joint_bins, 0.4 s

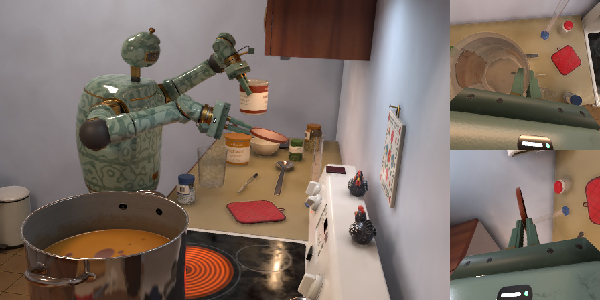R joints 105 72 -84 124 55 -56 -13, 579 -281 302, 94 19 -27, -26 -4 -96, 8. L joints 130 30 -84 100 -124 111 19, 508 96 364, 55 -9 -83, -26 -96 -7, 8. Torso joints 324. Base. Camera 850 -1705 635, -23 94 -27, 97 24 4

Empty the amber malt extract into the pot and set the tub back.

110 131 155 135 131 120 126 0 136 130 129 136 129 129 133 0 103 128 128 128
